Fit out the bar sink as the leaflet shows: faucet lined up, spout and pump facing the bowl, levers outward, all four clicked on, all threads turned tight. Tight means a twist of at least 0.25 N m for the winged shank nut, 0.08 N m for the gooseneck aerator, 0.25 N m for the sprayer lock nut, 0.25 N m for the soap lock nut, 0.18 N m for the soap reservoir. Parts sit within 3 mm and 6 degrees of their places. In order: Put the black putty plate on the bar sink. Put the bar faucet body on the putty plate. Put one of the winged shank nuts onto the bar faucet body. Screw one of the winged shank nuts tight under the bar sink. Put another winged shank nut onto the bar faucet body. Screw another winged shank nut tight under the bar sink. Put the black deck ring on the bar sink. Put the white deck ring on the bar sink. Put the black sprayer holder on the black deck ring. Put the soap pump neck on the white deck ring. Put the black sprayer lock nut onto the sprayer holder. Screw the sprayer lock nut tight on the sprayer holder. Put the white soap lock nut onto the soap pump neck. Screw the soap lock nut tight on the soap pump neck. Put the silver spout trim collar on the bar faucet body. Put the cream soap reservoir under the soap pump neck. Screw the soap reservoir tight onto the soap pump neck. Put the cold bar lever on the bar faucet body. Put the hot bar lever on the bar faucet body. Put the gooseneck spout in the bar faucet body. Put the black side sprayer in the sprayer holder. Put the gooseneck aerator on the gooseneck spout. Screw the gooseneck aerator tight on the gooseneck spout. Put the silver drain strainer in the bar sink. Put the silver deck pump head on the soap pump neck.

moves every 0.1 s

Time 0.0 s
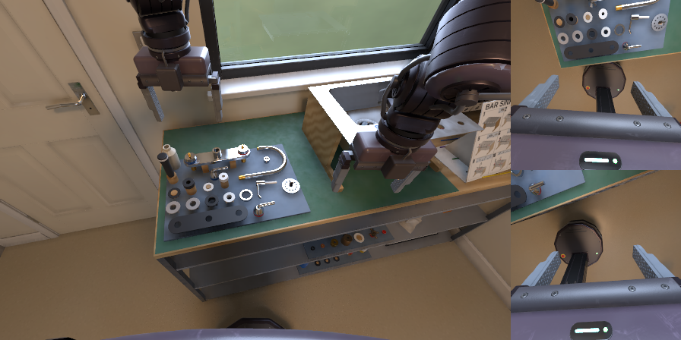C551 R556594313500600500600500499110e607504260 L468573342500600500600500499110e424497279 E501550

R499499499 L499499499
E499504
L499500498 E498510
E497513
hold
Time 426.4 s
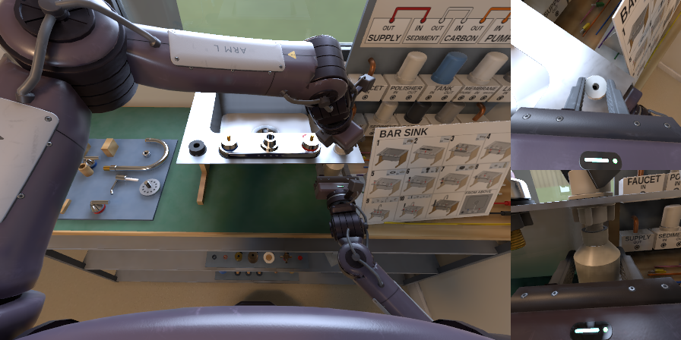C553 R556628357500499600600500500057e593618222 L558606347546585527550500414031e457529305 E500553

R507499504
R507499489
R502499476
R501499471
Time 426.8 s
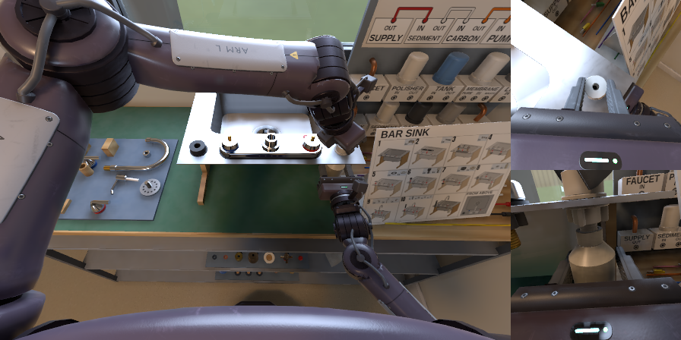C553 R559628354500500600600500500057e595616219 L559606346546585527550500414031e458529304 E500553

R501499472
R498499482
R496499492
hold
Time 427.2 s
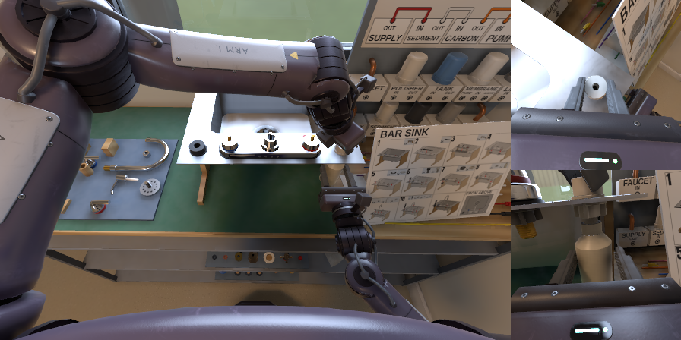C553 R558628347500500600600500500057e596614214 L558606347546585527550500414031e457529305 E500553

hold
hold
R500498501500504500500
R500498504500508500500
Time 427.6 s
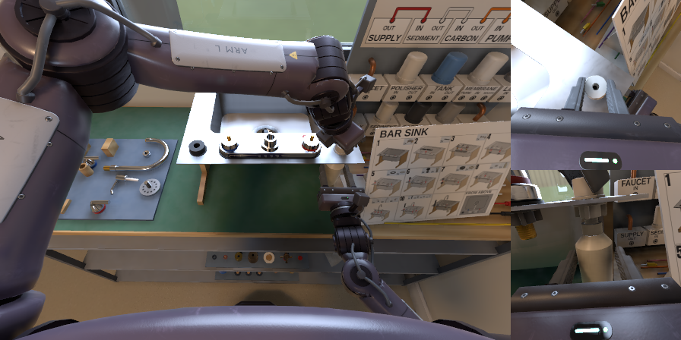C553 R558628347504500600600500496057e594615214 L558606347546585527550500414031e457529305 E500553

R500498505500509500500
R500498504500508500500
R499499501500505500500
hold
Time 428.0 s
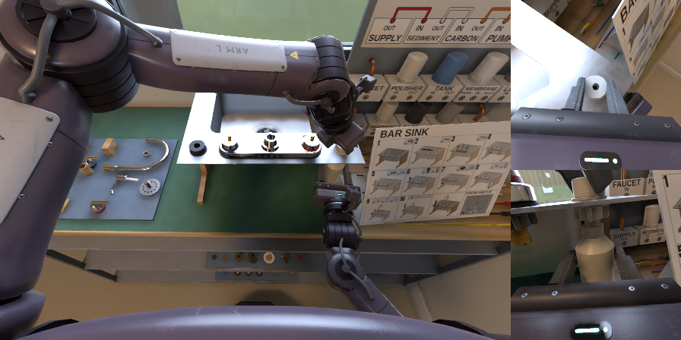C553 R558628349513500599599500487057e587620216 L559606347546585527550500414031e458529305 E500553

hold
R500499499
R500499499500500500496
R499499499
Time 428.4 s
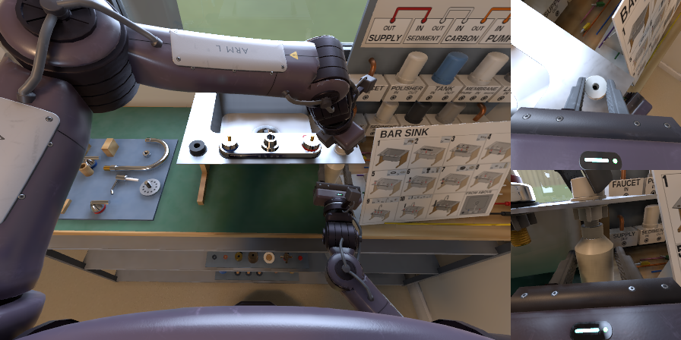C553 R558628349514500599599500486057e586620216 L558606347546585527550500414031e457529305 E500553

hold
hold
R499499499500500499496
hold
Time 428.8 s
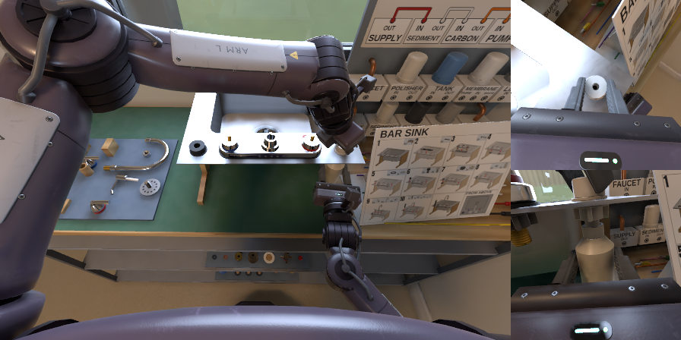C553 R558628349514500599599500486051e586620216 L559606347546585527550500414031e457529305 E500553

hold
R499499499501496500500
R499499499501492500496
R499499499500491500500
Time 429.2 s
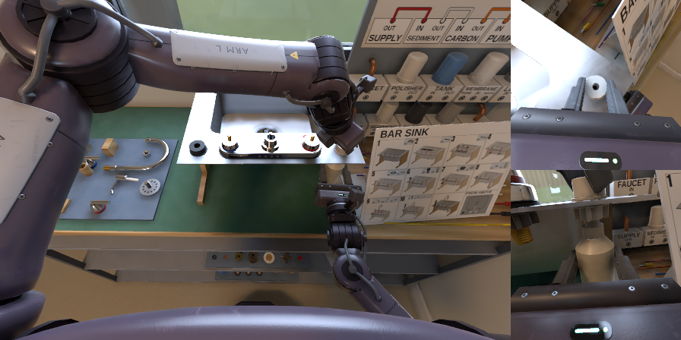C553 R558628349508499600600500492051e590618216 L559606347546585527550500414031e458529305 E500553

R498499499500491500500
R498498498500490500500
R498499498500490499500
R498499498500490499500
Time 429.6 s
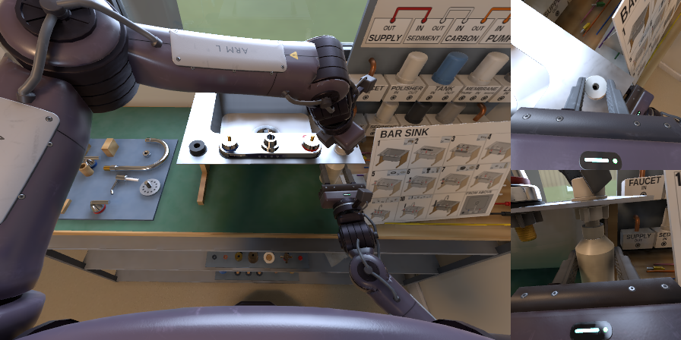C553 R557627349494500600600500506051e598613216 L558606347546585527550500414031e457529305 E500553

R498499498500490500500
R498499498500493500500
R499499499
hold
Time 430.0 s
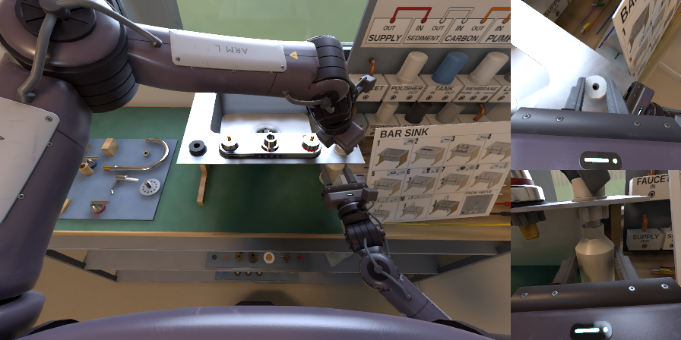C553 R557627349487500599599500513051e603610216 L558606347546585527551500414031e457529305 E500553

hold
R499499499500499500515 L499499498499501500515
hold
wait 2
L499499499500500499500
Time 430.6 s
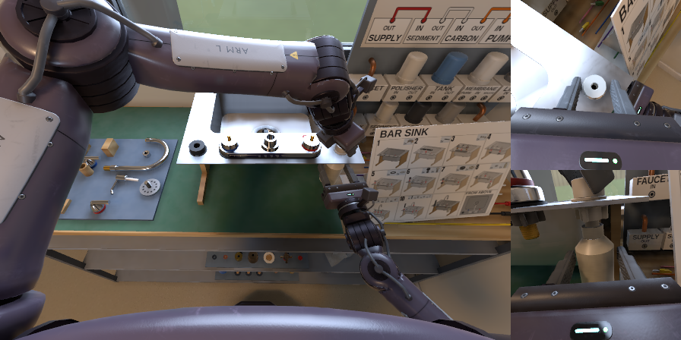C553 R557627349487500599599500513066e603610216 L558607346546585526550500413046e457529305 E500553

hold
R499499496 L498496499500500500500
R500500492e505496498 L499489499
R501501485 L499482499
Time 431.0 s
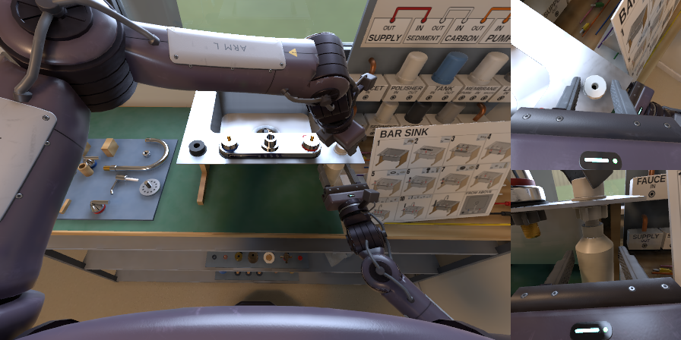C553 R557628348486500599599500514066e604609215 L558605347546585526550500414046e457528305 E500553

R501501479 L499476499
R500501475501499500500 L499476499
R497501473501497500500 L499480498e502489495
R492500473501495500500 L499487499
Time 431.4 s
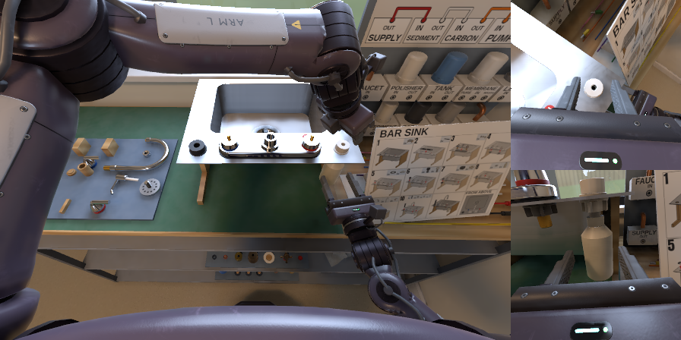C553 R557628338484499599599500516066e607603209 L558595347546585526550500414046e456523303 E500553

R484497473502492501500 L499495499
R476495473502488502500
R470493473503485502500
R466493473503483502500
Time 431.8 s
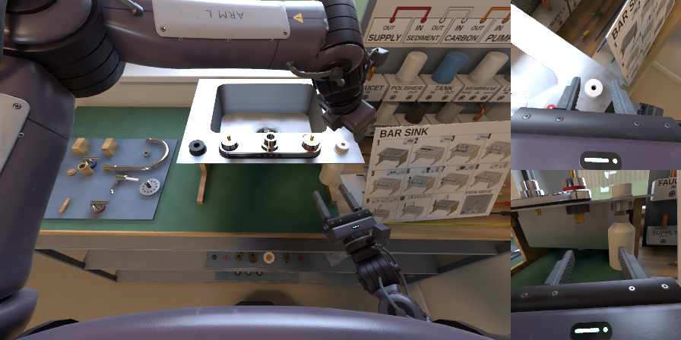C553 R550627327470497595595501530066e612596206 L558594347546585526550500414046e456522303 E500553

R465492473503483502500
R466492473503483502500
R466491473504483502500
R466492472504482502500
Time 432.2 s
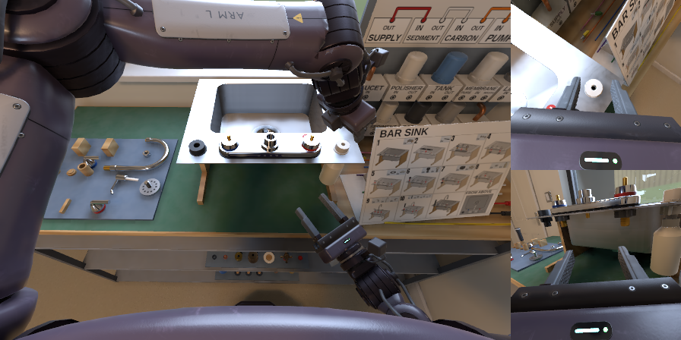C553 R533623314444490582583502556066e617590209 L558594347546585526550500414046e456522303 E500553

R467492472503482502500
R467492471503483502500
R467492471503483502500
R468492472503483502500
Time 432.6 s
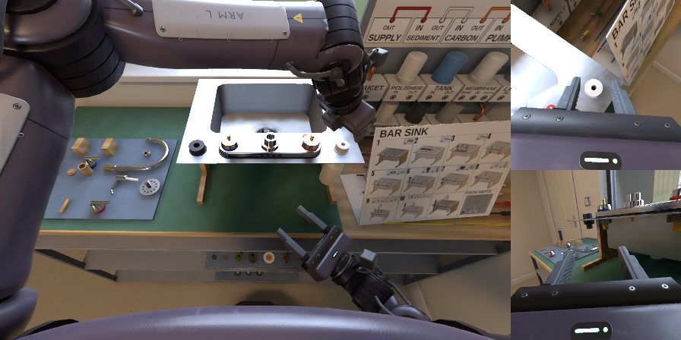C553 R519620302425485564565502576066e620588213 L558594347546585526550500414046e456522303 E500553

R470493474503484501500
R476494479503487501500
R482495484502491501500
R489497489501494501500
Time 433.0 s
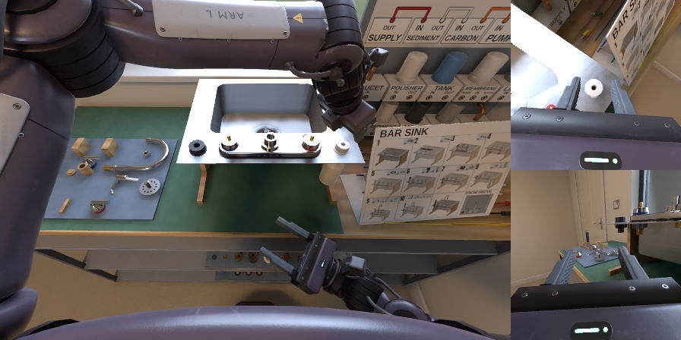C553 R508617292415481548549500587066e620590217 L558594347546585526550500414046e456522303 E500553

R495499495
hold
hold
hold
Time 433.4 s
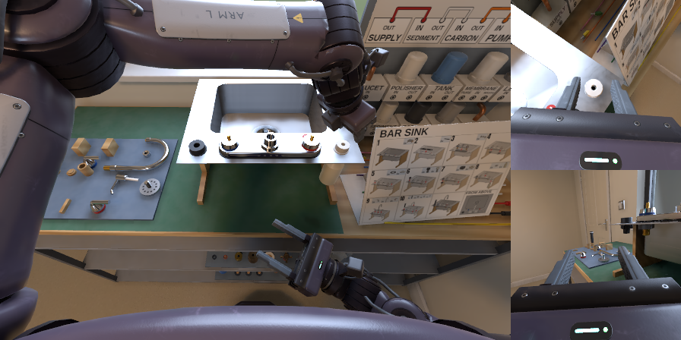C553 R507617291413480546547500588066e620590217 L558594347546585526550500414046e456522303 E500553

L490496500500497500503
L479492501500494500500
L467487503500491500500
L458485504499488501500
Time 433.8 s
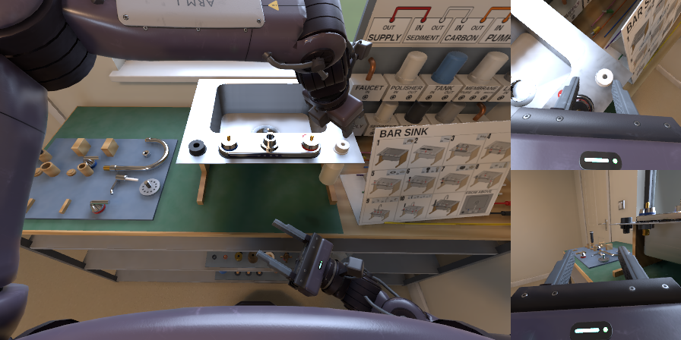C553 R507617291413480546547500588066e620590217 L548590348542585531559500420049e449521303 E500553

L452487504499486501500e469489495
L449490504499485501500e467490493
L447494504499485501500e466494493
L446497505499485501500e466497493
